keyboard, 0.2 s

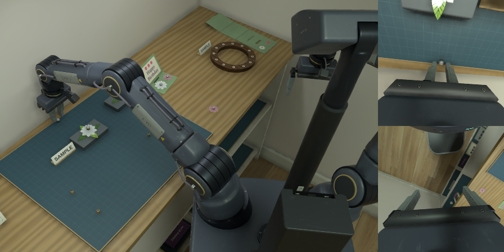R 425 820 936, 0 100 0, -100 0 8, 110. L -402 1043 1003, -9 99 6, -55 0 -83, 23. Base. Camera 1930, 5 73 68, 100 -6 0

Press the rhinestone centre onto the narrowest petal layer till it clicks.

-
